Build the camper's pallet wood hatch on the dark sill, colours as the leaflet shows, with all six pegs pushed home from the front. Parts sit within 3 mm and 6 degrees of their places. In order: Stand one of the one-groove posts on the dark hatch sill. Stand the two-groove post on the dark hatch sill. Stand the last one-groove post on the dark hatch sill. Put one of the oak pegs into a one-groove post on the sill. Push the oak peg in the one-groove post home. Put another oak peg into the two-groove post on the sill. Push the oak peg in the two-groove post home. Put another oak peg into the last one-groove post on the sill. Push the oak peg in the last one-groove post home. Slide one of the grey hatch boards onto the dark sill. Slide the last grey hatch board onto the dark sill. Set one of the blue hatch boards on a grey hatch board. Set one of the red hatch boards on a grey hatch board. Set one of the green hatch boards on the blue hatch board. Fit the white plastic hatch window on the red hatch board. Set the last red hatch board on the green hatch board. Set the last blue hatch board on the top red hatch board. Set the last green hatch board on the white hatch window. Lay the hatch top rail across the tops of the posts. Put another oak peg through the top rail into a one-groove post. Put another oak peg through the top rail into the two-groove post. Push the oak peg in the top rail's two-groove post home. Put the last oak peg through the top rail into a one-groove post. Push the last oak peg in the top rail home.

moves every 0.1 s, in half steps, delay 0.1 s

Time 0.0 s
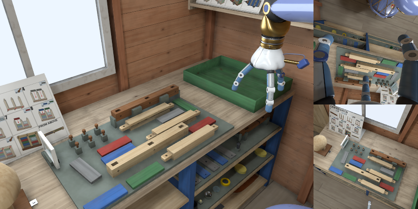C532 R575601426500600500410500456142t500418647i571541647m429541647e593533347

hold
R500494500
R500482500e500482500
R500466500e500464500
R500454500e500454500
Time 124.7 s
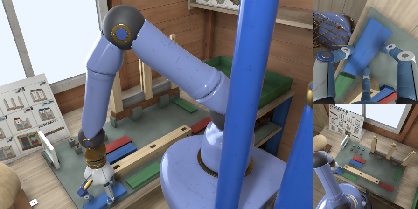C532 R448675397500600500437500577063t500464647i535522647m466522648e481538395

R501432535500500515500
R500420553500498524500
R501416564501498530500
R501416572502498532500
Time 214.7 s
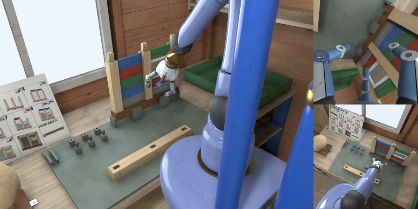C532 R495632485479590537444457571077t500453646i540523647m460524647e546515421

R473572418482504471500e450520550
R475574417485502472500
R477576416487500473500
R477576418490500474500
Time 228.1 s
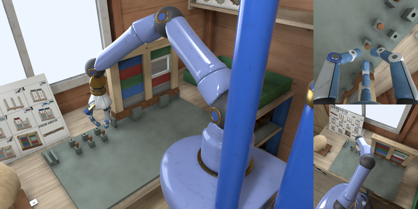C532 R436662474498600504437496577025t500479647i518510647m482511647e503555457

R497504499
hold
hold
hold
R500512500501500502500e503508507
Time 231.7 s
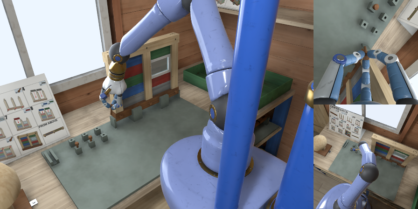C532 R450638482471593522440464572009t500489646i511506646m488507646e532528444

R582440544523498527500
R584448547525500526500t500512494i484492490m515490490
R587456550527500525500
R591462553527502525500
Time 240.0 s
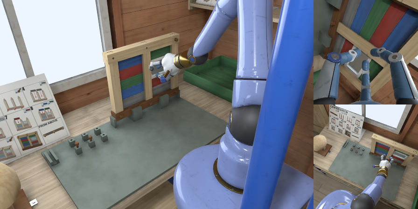C532 R490621508442556560466417545025t500480647i518510647m482510647e552524426

R414550447468498478500
R413552450468498478500
R413552450469498477500
R413552450471498476500
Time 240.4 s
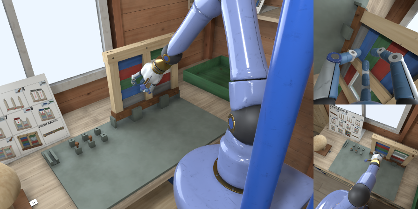C532 R472632497452576544454436561025t500480647i518510647m482510647e539527429

R414550447472500478500
R415550445474500477500
R415550445477500475500
R415550445480500476500
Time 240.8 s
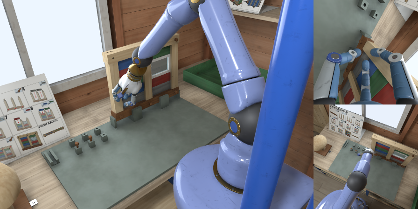C532 R454644485466590527444458571025t500480647i518510647m482510647e522535432

R415550445482500475500
R417550444482500475500
R417550444482500475500
R424546449485500478500
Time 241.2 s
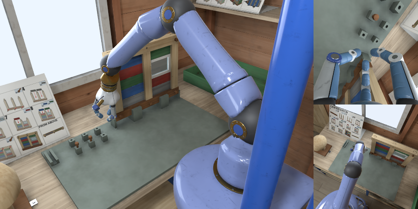C532 R435656472486598512438481576025t500480647i518510647m482510647e503549432

R434538458487500482500
R453528469490500487500
R470518479494500492500
R484508490
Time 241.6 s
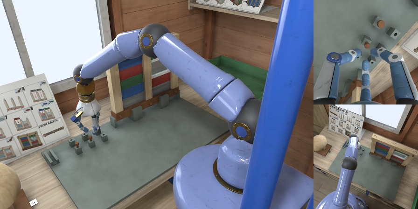C532 R424662464497600505437494577025t500480647i518510647m482510647e492563430

R494502496500500500500
hold
hold
hold
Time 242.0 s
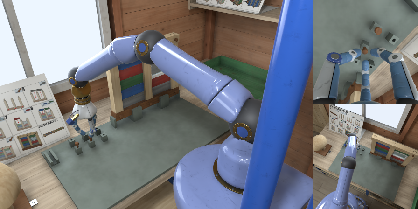C532 R423663464497600505437494577025t500480647i518510647m482510647e491564430

hold
hold
R503500501
hold
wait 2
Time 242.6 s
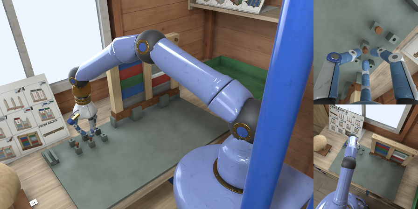C532 R424663464497600505437494577025t500480647i518510647m482510647e492564430

R499512498
R499524498
R500528500
R500524500
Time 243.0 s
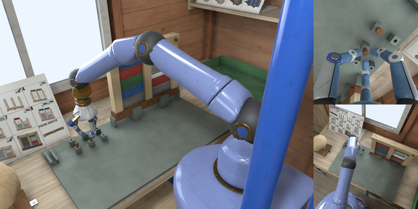C532 R423667464497600505437494577025t500480647i518510647m482510647e491566431

R502516499
hold
hold
R500498500
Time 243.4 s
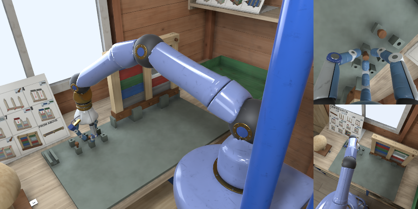C532 R424669464497600505437494577025t500480647i518510647m483510647e490567431

Rt500503500i497498500m503499500
Rt500505500i495497500m504498500
Rt500505500m504498500
Rt500505500i495497500m505497500
Rt500505500i495497500m505497500
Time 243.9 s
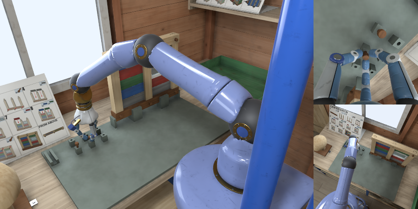C532 R424669464497600505437494577015t500485647i513508647m486508647e490567431

Rt500505500i495497500
Rt500502499i496498498m503498498
Rt500506496i490494494m509495494
Rt500511493i485491489m515491490
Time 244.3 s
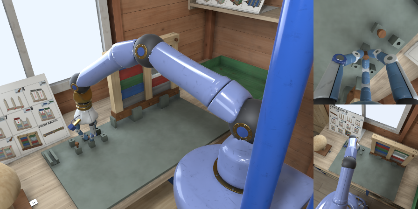C532 R424669464497600505437494577011t500486647i511507647m488507647e490567431

Rt500513493i483490489m517491490
Ri484491490
hold
hold
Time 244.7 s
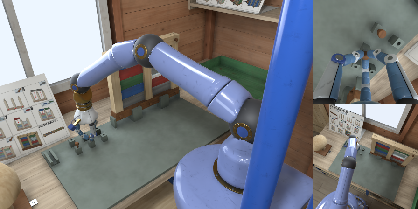C532 R424669464497600505437494577009t500487646i511506646m489506646e490567431

R500484500
R501468502
R509452505503498505500e524460504
R518446509508498512500
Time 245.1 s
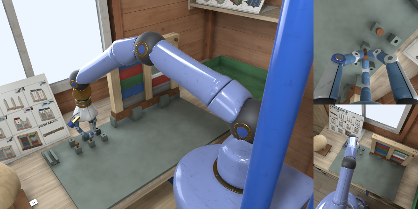C532 R424662465494600506437491577009t500487646i511506646m489506646e493563431

R528452518512496521500
R538464524515494528500
R544470528517494532500
R548470528519494531500
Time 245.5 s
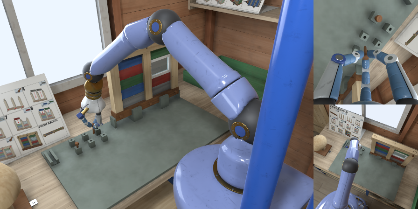C532 R431655469476596516437473573009t500487646i511506646m489506646e505547431

R553466528521496530500
R556464531521498530500
R564458534522500529500
R570454536524502528500
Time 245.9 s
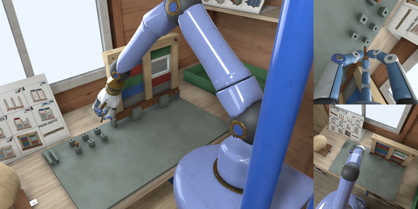C532 R444645477454583531446446564009t500487646i511506646m489506646e516534427

R572450537528504527500
R575448538529506524500
R578446539529508524500
R579446543529508524500
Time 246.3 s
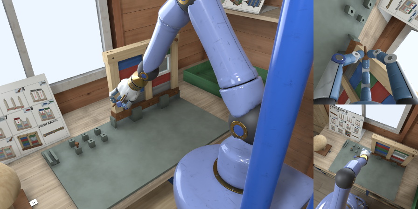C532 R460634485442565549461425553009t500487646i511506646m489506646e522526418

R576444544530508521500i484493490m515490490
R572444546530508521500
R568444546531508523500
R564444548532508522500
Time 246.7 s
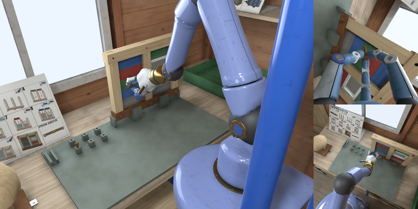C532 R475621495436543564476410537009t500487646i510506646m488506646e528523418

R558442550533508520500
R555442552533506520500
R551444553532506521500e505514529
R547446553532506521500
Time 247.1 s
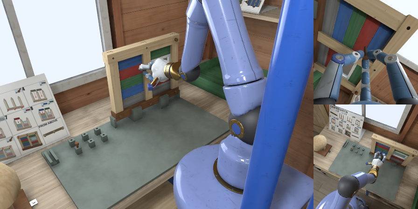C532 R486608506435519574491402517009t500487646i510506646m488506646e531524421

R540450548530504517500
R535456543526504514500i485492491m516491490
R526468532519504513500
R515480522513502509500
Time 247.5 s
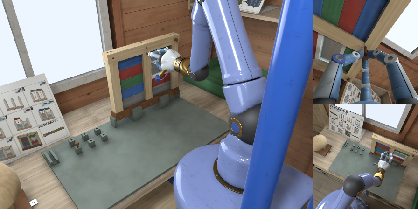C532 R493600513436500577501400501009t500487646i510506646m488506646e533527427

R507492510
hold
R500500500503500501500
hold
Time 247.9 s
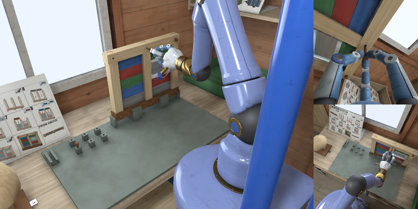C532 R494599514436497577502400498009t500487646i510506646m488506646e533528428

hold
R496498506
R493498510
R492498512
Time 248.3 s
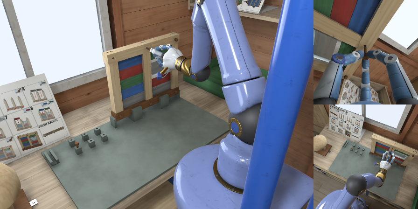C532 R493599515436497577502400498009t500487646i510506646m488506646e532529429

R491498513
R489500514
R485500516i486491492m517492490
R482500517
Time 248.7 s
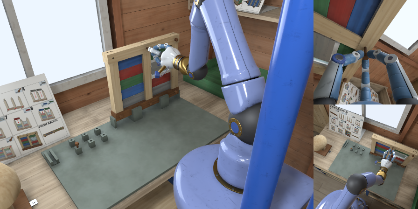C532 R490599518436497577502400498009t500487646i510506646m488506646e531530430

R481500520
R483502521
R484500518i484492490
R490498511
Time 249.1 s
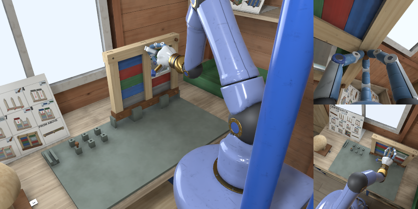C532 R486599523436497577502400498009t500488646i511506647m489507646e530532432

hold
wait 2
R500500500t500506497i492496496m508495496
Rt500501500i499500500m501500500
R499500503t500499500i501500500m499500500
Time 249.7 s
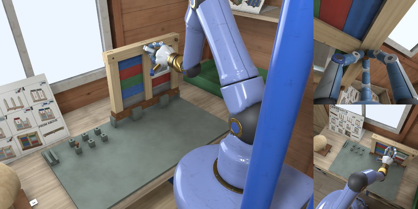C532 R486599523436497577502400498010t500487646i512506647m489507647e530532432

Rt500498500i501501500m499501500
R498500501t500498499i501501499m498501499
Rt500497499i502501499m498501499
R507500492t500495500i505503500m496502500
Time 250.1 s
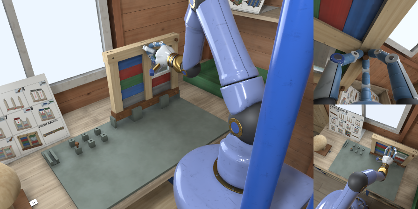C532 R486599524436497577502400498015t500484646i513507646m487508646e529532432

R516500482i504503500
R520498477
R517496479
R510490489
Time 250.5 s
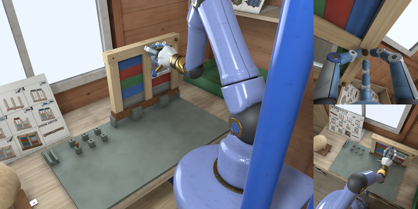C532 R490598519436497577502400498023t500480646i517510646m483510647e531530430

R505480496
R502476499
R500476500
R495486504
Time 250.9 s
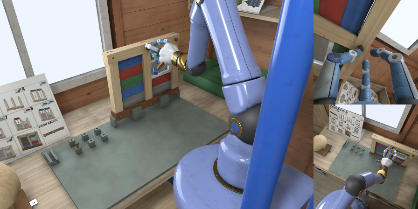C532 R490594519436497577502400498023t500480646i517510646m483510647e533527427

R492494510
R491500513
R490500511
hold
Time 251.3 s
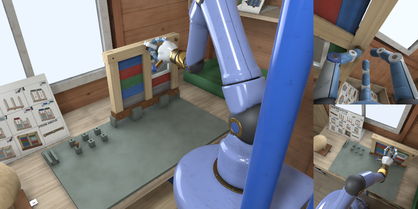C532 R488594521436497577502400498023t500480646i517510646m483510647e532528428

R496500502
hold
R500500500
R502500499t500499501i501500500m499500500
R508500490
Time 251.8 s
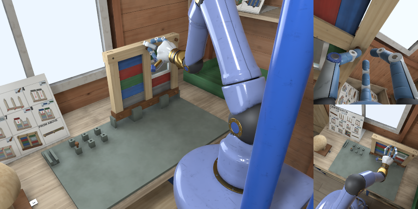C532 R488594521436497577502400498024t500480647i517510646m483510647e532528428

R511504477497500499500
R496516467490498493500
R470530463483496486500
R449544457476496480500
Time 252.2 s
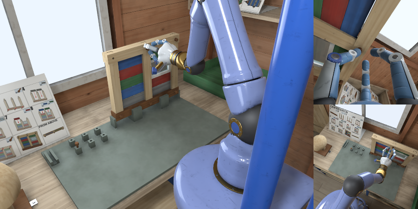C532 R485599514435508576495400506025t500479647i518510646m483510647e532526424

R440554451470496479500
R434558447469494477500
R432558448469492475500
R432558448467494476500
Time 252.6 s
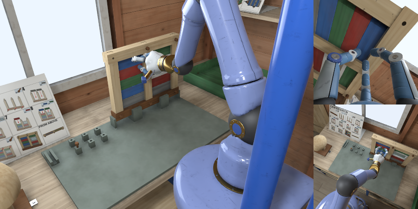C532 R473610505435531570481405525025t500479647i518510646m482510647e529523418

R434556449467496476500
R434558447467496476500
R434560447468496473500
R434560447468498473500
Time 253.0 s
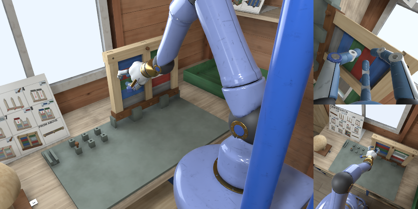C532 R459623494441557558464418545025t500479647i518510646m482510647e523524415

R434560447468500473500
R434560447470502474500
R434560447470504474500
R433560445471504471500
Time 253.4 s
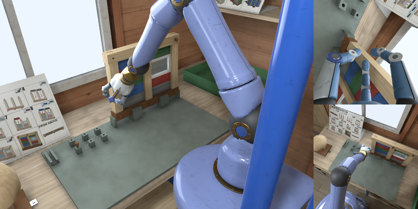C532 R445637482455578543452438561025t500479647i518510646m482510647e513529415

R430558444471504471500
R427556441471502471500e440556519
R424556441471500471500e440568523
R424554441473500471500e434580520
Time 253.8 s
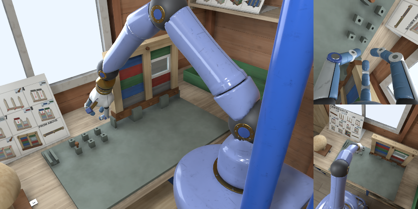C532 R428651468476594524441466573025t500479647i518510646m482510647e500540418

R422554441473500471500
R429548447475500474500
R439542453479500479500
R455530466486500484500
